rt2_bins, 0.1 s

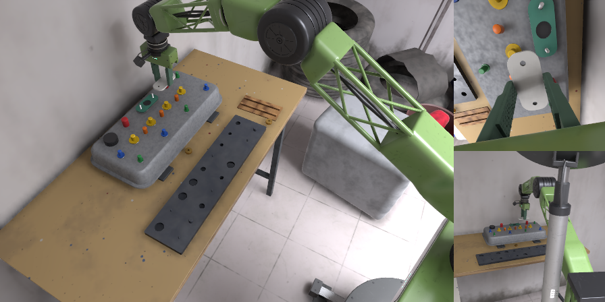R 1107 141 161, 0 0 -100, 96 29 0, 40. Camera 302 666 933, 44 -46 -77, -72 -70 0

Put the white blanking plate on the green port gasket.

0 132 142 124 128 128 127 180
